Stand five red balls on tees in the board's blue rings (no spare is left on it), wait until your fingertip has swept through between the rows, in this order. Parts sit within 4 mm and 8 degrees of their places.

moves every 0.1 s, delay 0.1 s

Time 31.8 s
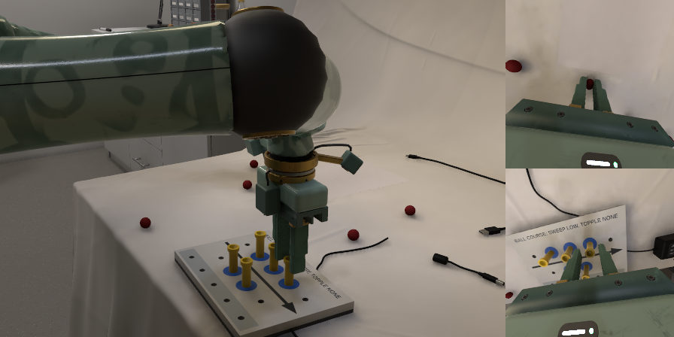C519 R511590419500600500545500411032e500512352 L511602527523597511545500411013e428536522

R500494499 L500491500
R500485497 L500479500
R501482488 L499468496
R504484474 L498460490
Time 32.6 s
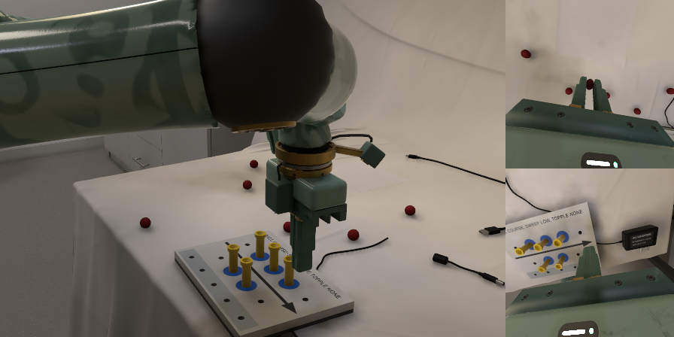C519 R514581397500600501545501411000e498505329 L511581513520597511545500411013e430525523

R508494448499500500500 L499497447498500504500
R508494448 L499499447498500505500
R506495455 L499499447498500505500
R505497466 L499500447498500504500
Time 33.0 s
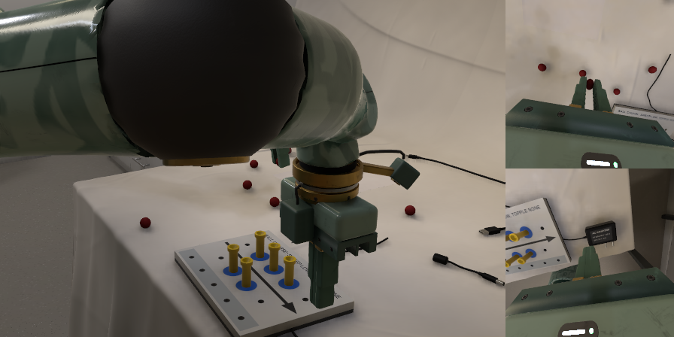C519 R517579375500600501545501411000e491504311 L511580489514599508545501411013e439523515

R503498479 L499501448497500504500
R501499492 L499500449497500504500
L499500449498500504500
L499500448498500504500
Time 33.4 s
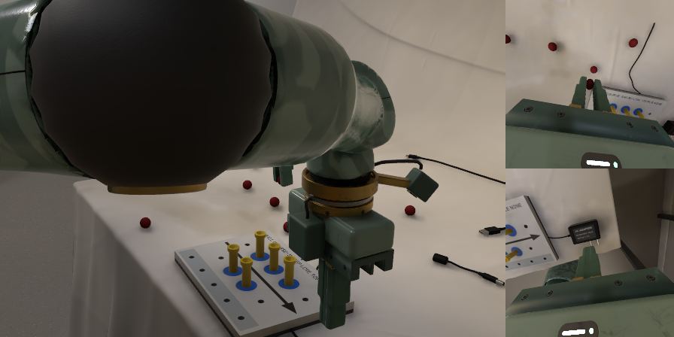C519 R518579370500600500545500411000e489504307 L511580466508600504545500411013e448522504

L499499448498500504500
L499499448498500503500
L499499448498500503500
L500500448498500503500
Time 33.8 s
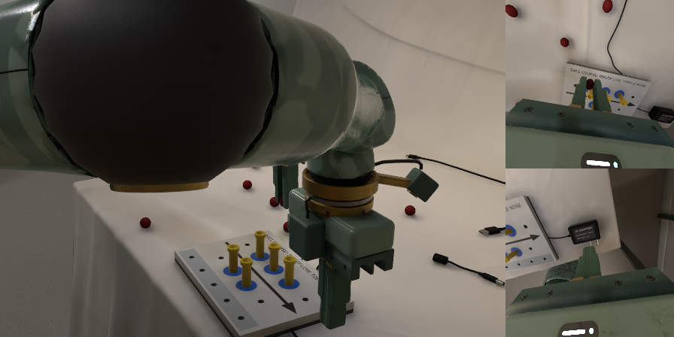C519 R518579370500600500545500411000e489504307 L511580443502600502545501411013e456521489

L500501449
L499502451
L500505461
L500510476
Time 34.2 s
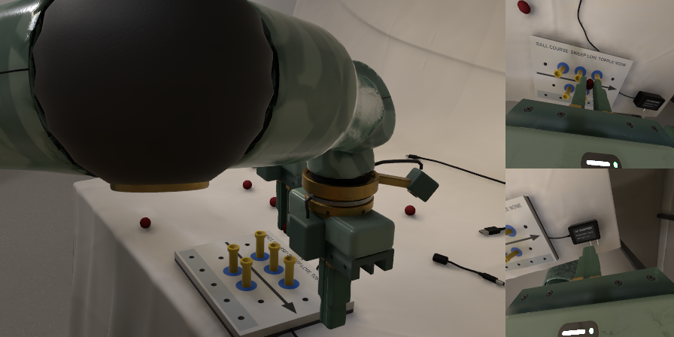C519 R518579370500600500545500411000e489504307 L511582422500600501545501411013e460521472

L500510489
L500505497
hold
hold
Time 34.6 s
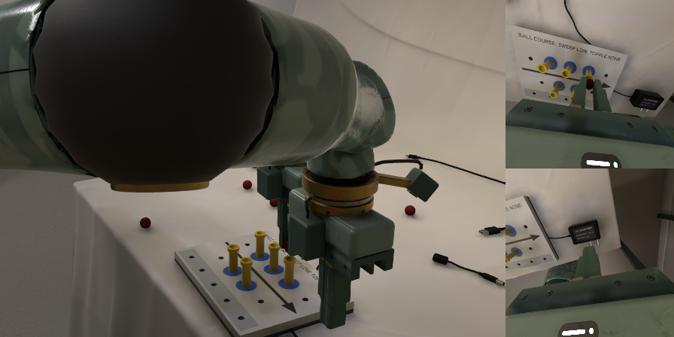C519 R518579370500600500545500411000e489504307 L511585419500600501545501411013e461523469

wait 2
L499504501
L498507502
L498506502
L499504502500500500518
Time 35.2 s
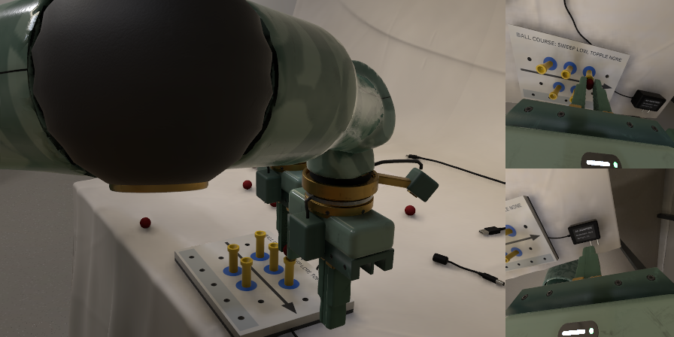C519 R518579370500600500545500411000e489504307 L511587419500600500545500411013e461524470

hold
L500500500
hold
hold
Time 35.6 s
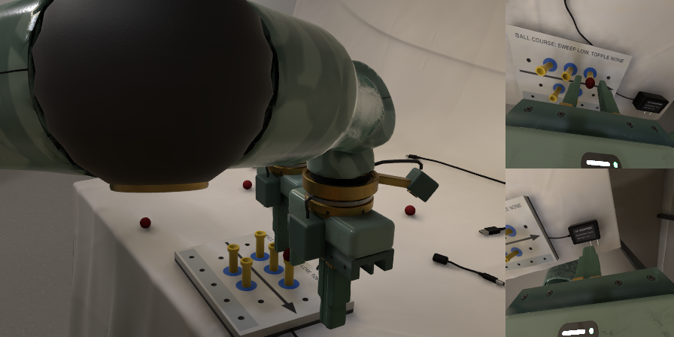C519 R518579370500600500545500411000e489504307 L511588420500600500545500411031e460525470

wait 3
L499499500
hold
hold
L499489500
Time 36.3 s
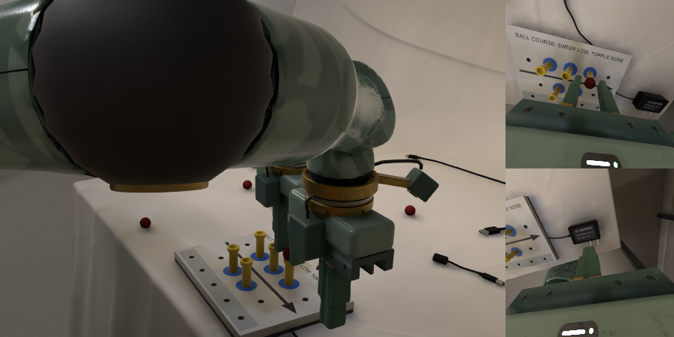C519 R518579370500600500545500411000e489504307 L510588420500600500545500411031e460525470

L499479502
L500480509
L501488519500500500510
L502494534
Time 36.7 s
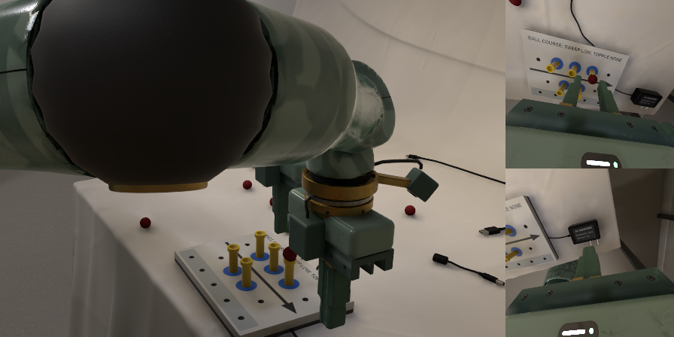C519 R518579370500600500545500411000e489504307 L511580424500600500545500411042e460521475

L502497547
L502499552
L502500552500500501500
L502501552
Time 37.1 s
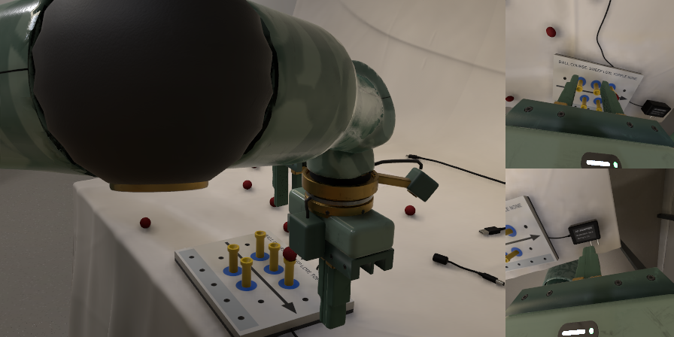C519 R518579370500600500545500411000e489504307 L512580446500600500545500411041e456521490

L503504552
L502512546500500500500
L502519538
L501522523
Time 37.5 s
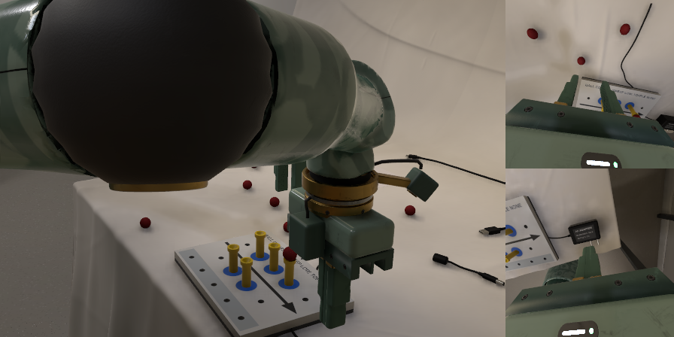C519 R518579370500600500545500411000e489504307 L513585467500600500545500411041e450525500

L500521509
L500512503
hold
hold
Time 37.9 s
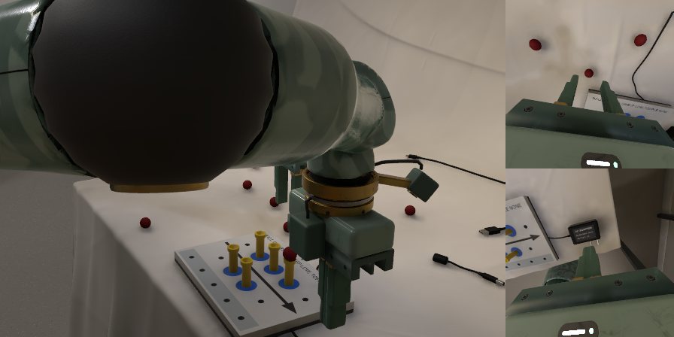C519 R518579370500600500545500411000e489504307 L513591469500600500545500411041e449528501

hold
L500511501
L500521502500500500490
L499522501
L499518500
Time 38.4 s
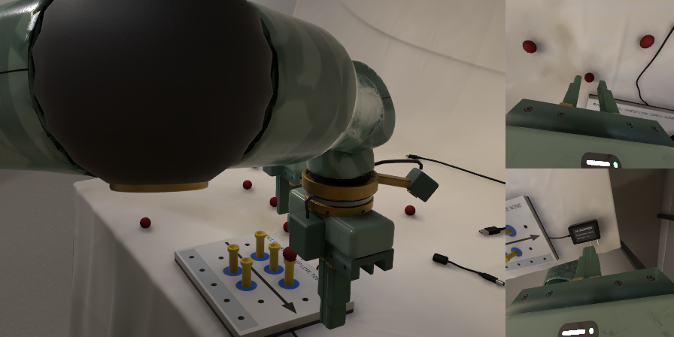C519 R518579370500600500545500411000e489504307 L513598470500600500545500411031e449532500

L499513500
L500508500
hold
hold
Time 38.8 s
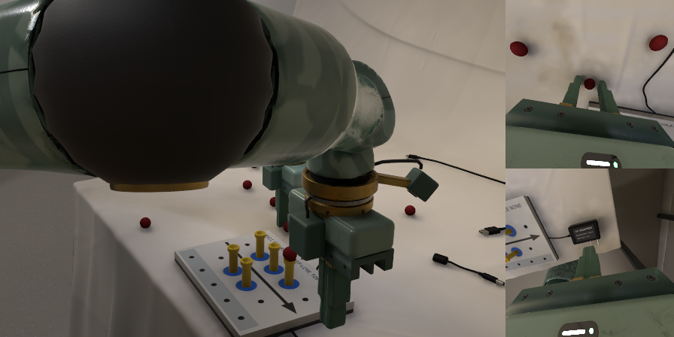C519 R518579370500600500545500411000e489504307 L513603470500600500545500411031e449535499

L500499500500500500479
hold
hold
hold
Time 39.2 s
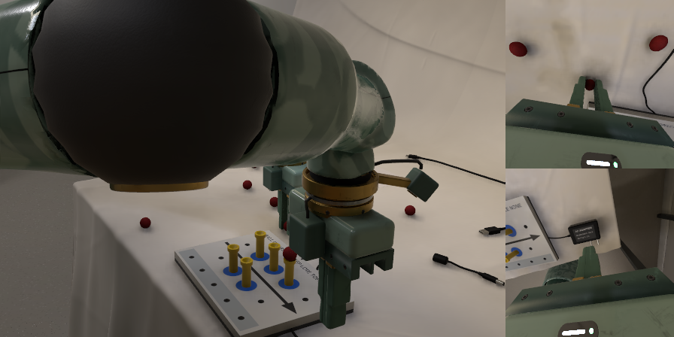C519 R518579370500600500545500411000e489504307 L513603470500600500545500411016e449535499

hold
hold
hold
L499486500
L499471500
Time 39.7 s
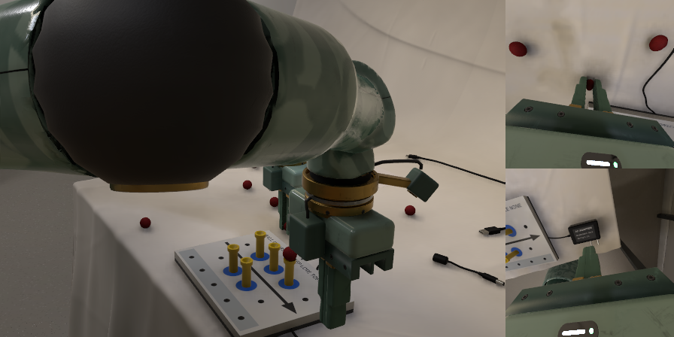C519 R518579370500600500545500411000e489504307 L513603470500600500545500411013e449535499

L498460498
L498456495
L496463485
L494475473
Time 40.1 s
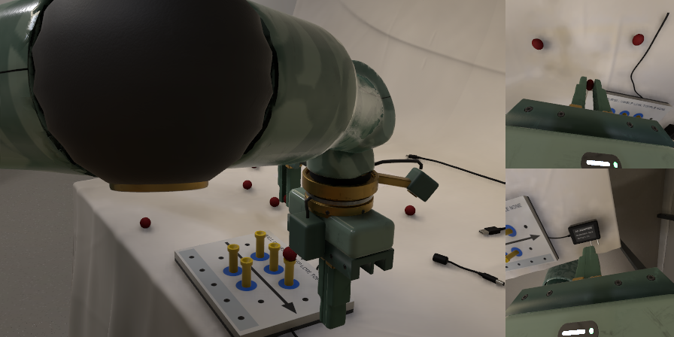C519 R518579370500600500545500411000e489504307 L513585468500600500545500411013e450524501

L492487460
L490495451
L489499449
L489501450
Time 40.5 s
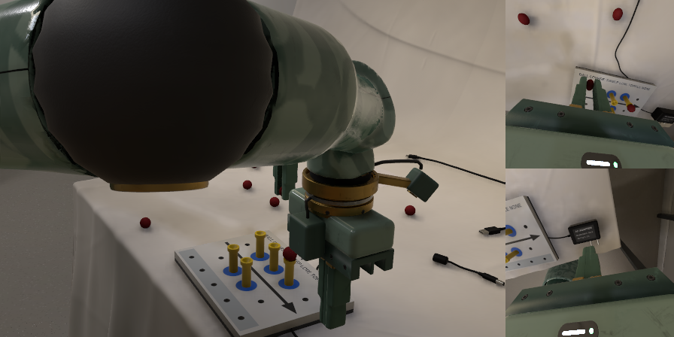C519 R518579370500600500545500411000e489504307 L509580449500600500545500411013e454521493

L490504454
L492507461
L495512476
L498515490
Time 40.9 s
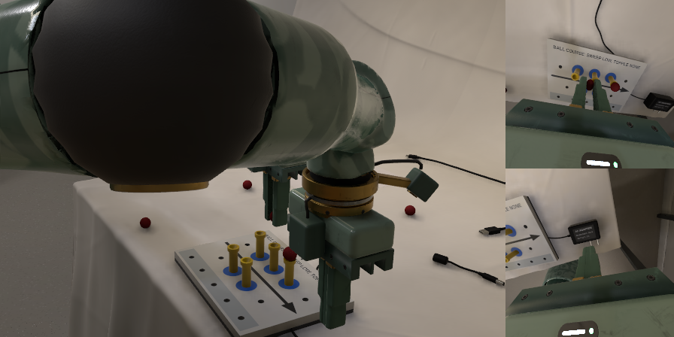C519 R518579370500600500545500411000e489504307 L506581432499600500545501411013e458521484

L499510498500500499500
hold
hold
hold
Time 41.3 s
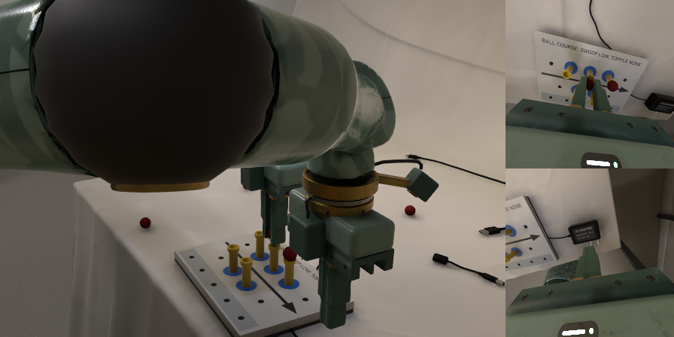C519 R518579370500600500545500411000e489504307 L505586429500600500545500411013e458523483

L500502500
L499504499
L499504499
L499503500500500500519
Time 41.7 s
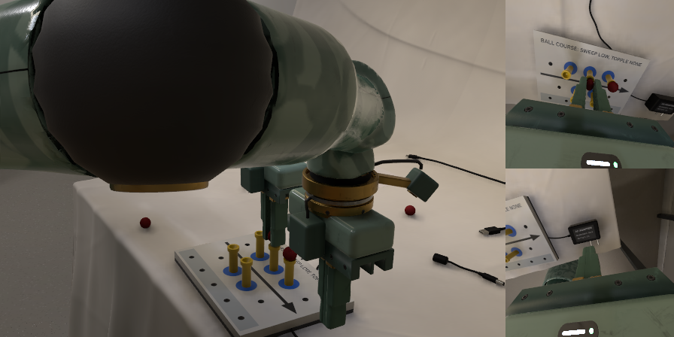C519 R518579370500600500545500411000e489504307 L505587429500600500545500411013e458524482

hold
hold
hold
hold
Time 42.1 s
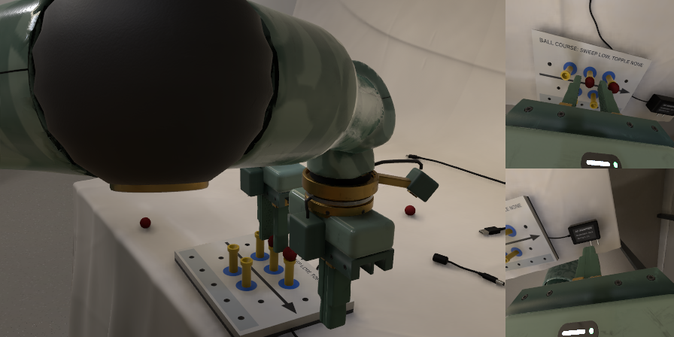C519 R518579370500600500545500411000e489504307 L505588429500600500545500411032e458525482

hold
L500489500
L500480501
L500480508
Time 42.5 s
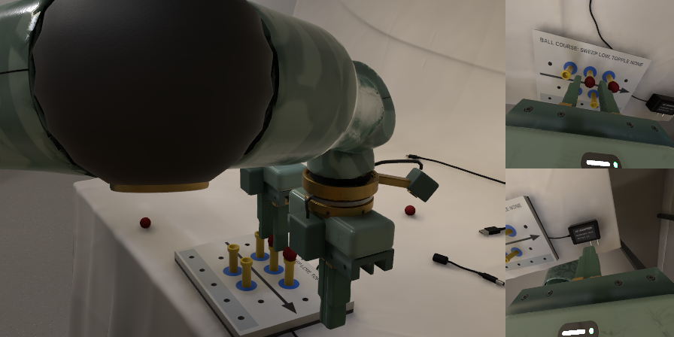C519 R518579370500600500545500411000e489504307 L505585429500600500545500411032e458522483

L500486518
L501492532
L501496544500500501510
L501498549
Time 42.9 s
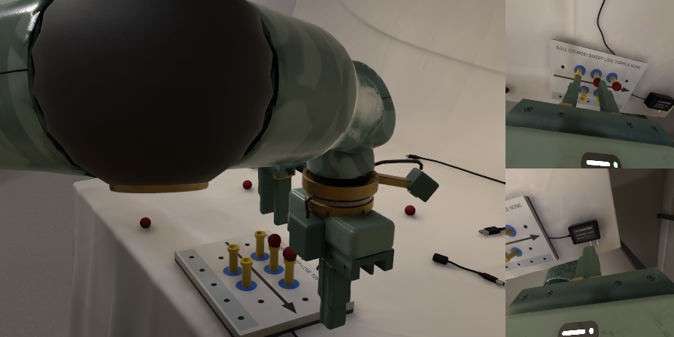C519 R518579370500600500545500411000e489504307 L506580440500600500545500411032e455520492

L501499550500500500500
L502500550
L502500550
L502499550
